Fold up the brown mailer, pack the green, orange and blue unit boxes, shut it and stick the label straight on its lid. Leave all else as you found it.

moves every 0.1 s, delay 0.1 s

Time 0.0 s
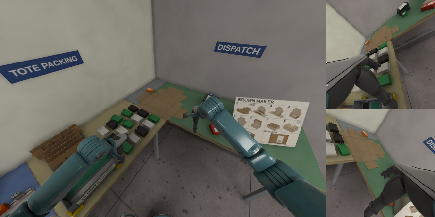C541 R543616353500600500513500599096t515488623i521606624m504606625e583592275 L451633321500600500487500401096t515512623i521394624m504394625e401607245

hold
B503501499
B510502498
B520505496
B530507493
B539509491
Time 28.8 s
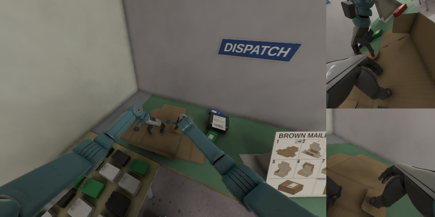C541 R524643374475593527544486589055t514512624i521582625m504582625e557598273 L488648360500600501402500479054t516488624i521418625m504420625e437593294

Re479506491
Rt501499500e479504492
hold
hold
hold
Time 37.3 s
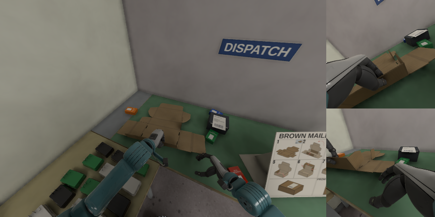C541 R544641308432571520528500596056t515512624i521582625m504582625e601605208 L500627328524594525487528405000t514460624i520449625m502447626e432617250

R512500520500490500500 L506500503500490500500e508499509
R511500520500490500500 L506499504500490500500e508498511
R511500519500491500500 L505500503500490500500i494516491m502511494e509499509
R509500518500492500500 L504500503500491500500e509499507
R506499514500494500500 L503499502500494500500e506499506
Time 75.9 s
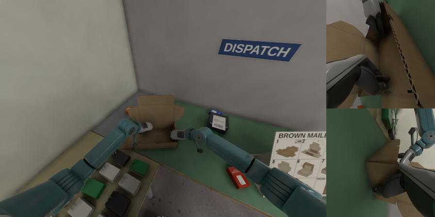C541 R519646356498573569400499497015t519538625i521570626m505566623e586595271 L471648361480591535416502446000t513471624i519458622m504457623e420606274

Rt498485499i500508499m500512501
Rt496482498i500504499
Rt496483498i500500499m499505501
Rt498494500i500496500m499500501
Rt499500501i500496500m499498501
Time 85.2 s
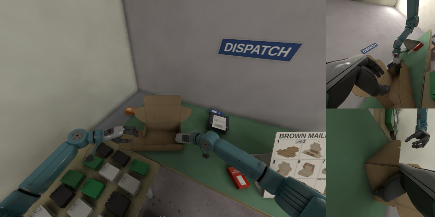C541 R528646350502571570400500503004t515533624i520551625m504552625e594596263 L462622330561576524428565476036t515479625i521429626m504428626e395602248

R508501490500505500500 L507506491501505501500
R506500492 L505505493500504500500
R504500496501502500500
L501501499500501500500
hold
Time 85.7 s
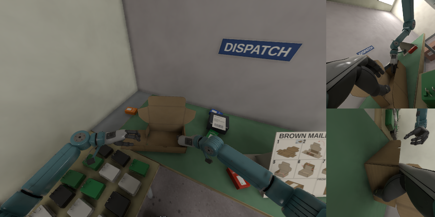C541 R531646347506571570400500509003t515533624i520551625m504552624e596598258 L464624327562576521426565481036t515479625i521429626m504428626e395603248

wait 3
L500499500
L500499499
L499499499
hold
L500500500
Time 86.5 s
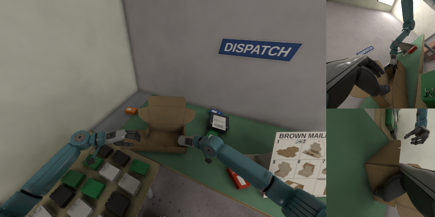C541 R531646347506571570400500508003t515533624i520551625m504552624e596598258 L464623326562576521426565481036t515479625i521429626m504428626e395603248

hold
L501502500
R500503500 L503512499500499500500
R500506500 L504522498500497500500
R500507499 L503525504499497500500
R500510499 L500521513497497500500
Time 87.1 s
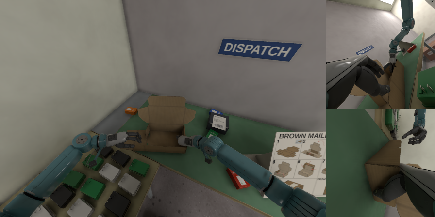C541 R530646347506571571400500509003t515533624i520551625m504552624e595599258 L465629326561576522427565479035t515479625i521429626m504428626e399605247

L501512524494494499500
L506504531491491498500
L513501532489489497500
L519501529487488496500t499499500
L523502522483486496500t498499500
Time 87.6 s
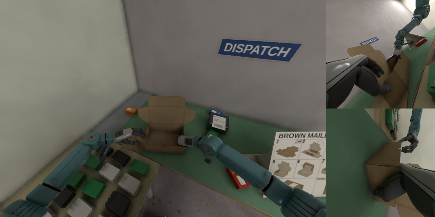C541 R530646347506571570400500509003t514533624i520550625m504552624e595599259 L469634340561577519434563459036t516479625i521429626m504428626e405607257

L525503515480484496500
L523503507479483497500
L519504502478484497500
L516504499478484496500
L514505496477483496500
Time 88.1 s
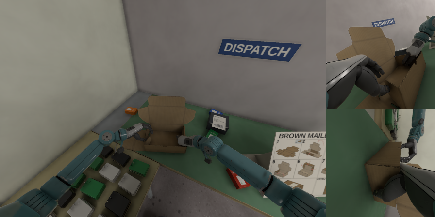C541 R530646347506571570400500509003t514533624i520550625m504552624e595599259 L481636344562578507454544423036t514479625i521429626m504428626e407607260

L512506494477483498500
L508506495478485499500t502499500
L504504498486490499500
hold
L500501500
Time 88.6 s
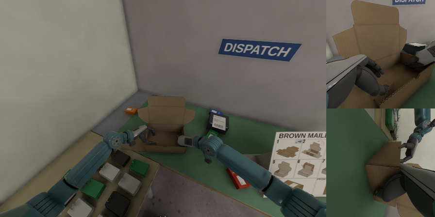C541 R530646347506571570400500509003t514533624i520550625m504552624e595599259 L485638341564576497477516404034t514477624i521429626m504428626e412610258

Lt502500500
hold
Lt502501500
hold
L500501501
Lt501502500
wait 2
L488490510t500502500
L475479519
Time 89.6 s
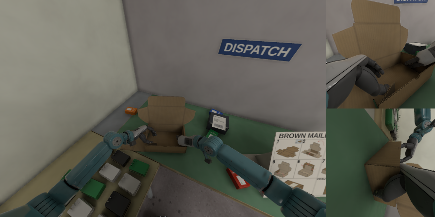C541 R530646347506571570400500508003t514533624i520551625m504552624e595599259 L483636343564577497476516404035t516478624i521429626m504428626e411609259

L467474518
L464477511499499499500t499500500
L459484508497498498500
L456494506496496497500
L455499505495495497500
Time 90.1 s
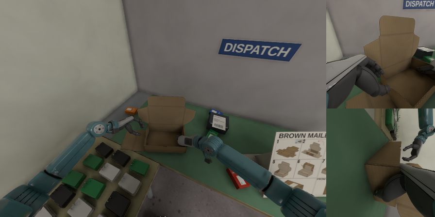C541 R530646347506571570400500508003t514533624i520550625m504552624e595599259 L463626349566575497480513403036t515479624i521429626m504428626e399601261

L454501505494495496500
L454503505494495496500
R501509499500500500500 L454503505495495496500
R502508499500500503500 L455503505495495496500
R502506499501500505500 L457507505494495496500
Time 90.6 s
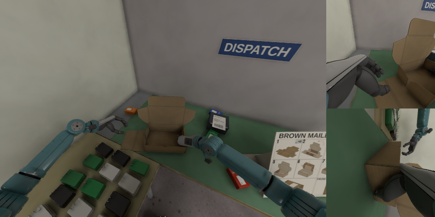C541 R530646347504571570400498509003t514533624i520551625m504552624e596598259 L438627351572569496490505401035t515479624i521429626m504428626e391596258

R503505499501500506500 L468520504495496497500
R503505499501499507500 L481533503
R503505499501499507500 L494541501499499500500
R503505499501500507500 L501540500
L502527500
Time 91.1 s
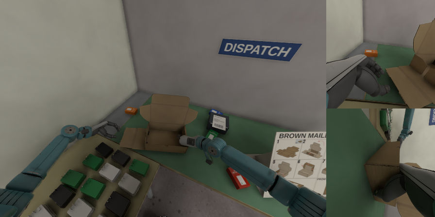C541 R531646347496571571401486509003t514533624i520551625m504552624e599596258 L429643351575566496494500400035t515479624i521429626m504428626e396600260

L501511500
R501505499 L500503501
hold
hold
hold
L500500500
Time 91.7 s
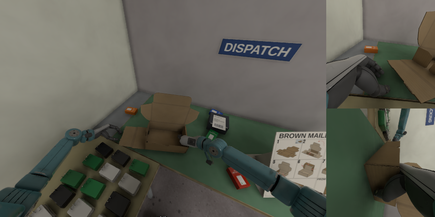C541 R531646347495571571402485509003t514533624i520551625m504552624e599596258 L429646352574567496494500400035t515479624i521429626m504428626e397600260

L501500499
L508500497
L515500495500499500500
L519500494500498500500
L519498494
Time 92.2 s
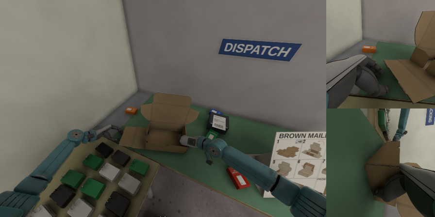C541 R531646347495571571402485509003t514533624i520551625m504552624e599596258 L435646349574567497496500400035t515479624i521429626m504428626e397602257

L517492497499500501500
L513489499498501502500
L507491500
L503497500
Li500499499
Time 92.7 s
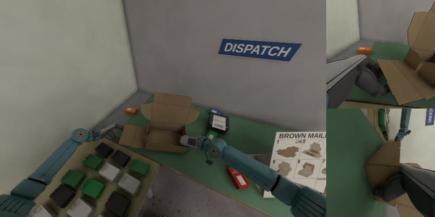C541 R531646347495571571402484508003t514533624i520551625m504552624e600595259 L440642348573568495495498400035t515479624i521429626m504428626e396601256

hold
Rt503524491i499484493m501494497
R501503499t501508498i500495498m500498499
R501501499t500499500i499500500m500501500
R502500499i498501500
R503495499499500500500t500498500i499501500m500502500 Li500500501
R505481497492498500500t500498500i500502500m500502500
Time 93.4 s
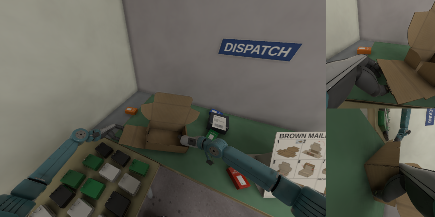C541 R532646347495571570402485508008t514531624i520553626m504554625e600595258 L440642348573568495495498400036t515479624i521428625m504428626e396601256

R507465495485495501500t500496500i499508500m500507500
R508457492478494501500t500490499i500518499m500513500
R503457491475494501500t501490500m500515501
R485463498477497496500t501494500
R466473506481501491500t500499500i501504500
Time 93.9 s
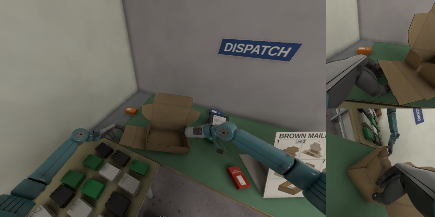C541 R533628343490590543401487505033t515521624i520569625m504568625e604581269 L440642348573568495495498400036t515479624i521428626m504428626e396601256

R454490508487504491500m500502500
R454507505493503493500
R468527501
R482540499t500501500
R493542498500501500500e488515496
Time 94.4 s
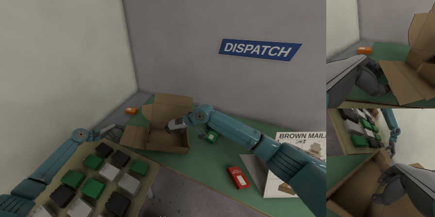C541 R514631344503596527400500510036t515521624i521571625m504572625e586582281 L440642348573568495495498400036t515479624i521428626m504428626e396601256

R498534500
R500526500
R500521500
R501518500
R501517500
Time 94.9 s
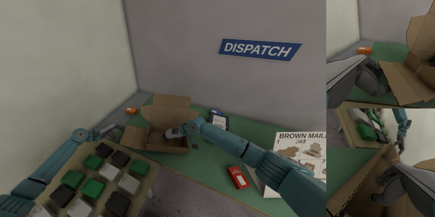C541 R513646344503596527401500511035t515522624i521571625m504572625e582587279 L440642348573568495495498400036t515479624i521428626m504428626e396601256

R501512499i500501501 Li500501499
hold
Rt501500501i501504502
Ri501505502
Ri501506502 L501499501499501500500t500503500i500496500m500497500
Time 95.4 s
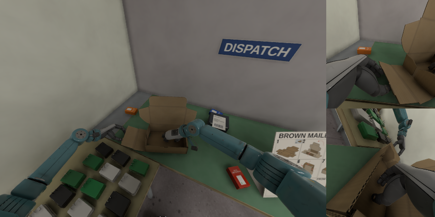C541 R512647345501596528401498511033t514522624i520568625m504572625e582587279 L440642349573568495495498400035t515479624i521429625m504428626e396601256

L508491501498505501500t500508500i500490500m500492500
R503512500i502507502 L516482502497509502500i501489500
Ri502508502 L517475500497512503500i501490500
L516473498496513504500
Ri501509502 L517473498495515504500
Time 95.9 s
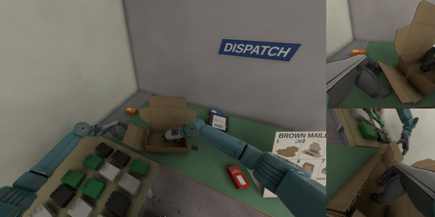C541 R512647345501596528401498511033t515522625i521569625m504572625e582587279 L446634348569570482482494402053t515486624i521417625m504420626e394597263

Ri501510502 L521475498495516503500
L525478498498516503500i500501501
Rt501499500i501511502 L528481498502515503500i500502501
L530485499505514503500i500503501
Ri501512502 L532489499508513503500i500504500
